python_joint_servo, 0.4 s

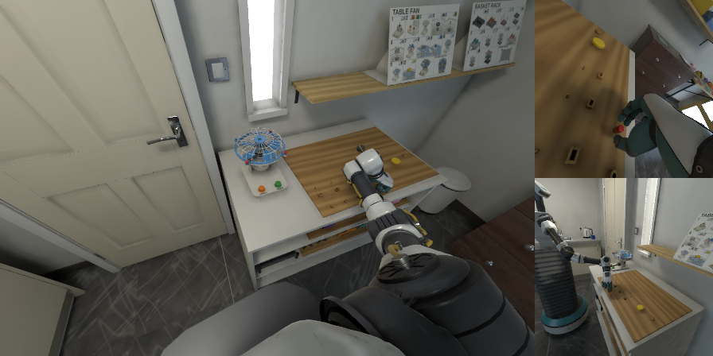R joints 20 43 51 3 -79 93, 342 -703 37, 0 0 -100, -35 -93 0, 24, tips 15 27 124, 23 66 125, 6 66 125, -10 40 66, -21 39 60. Torso joints 384. Base. Head -26 47. Camera 71 -41 705, 60 -30 -74, -44 -90 0
arm.servo_j([0.348, 0.742, 0.894, 0.046, -1.371, 1.621])
arm.gripper.move(0.024)
arm.move_thumb(0.015, 0.027, 0.124)
arm.move_index(0.023, 0.066, 0.125)
arm.move_middle(0.006, 0.066, 0.125)
arm.move_ring(-0.010, 0.040, 0.066)
arm.move_little(-0.021, 0.039, 0.060)
torso.move(0.384)
base.move(0.000, 0.000, 0.000)
head.move(-0.455, 0.822)

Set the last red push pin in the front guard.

arm.servo_j([0.351, 0.741, 0.887, 0.042, -1.366, 1.621])
arm.gripper.move(0.014)
arm.move_thumb(0.015, 0.032, 0.124)
arm.move_index(0.023, 0.061, 0.125)
arm.move_middle(0.006, 0.061, 0.125)
arm.move_ring(-0.010, 0.040, 0.065)
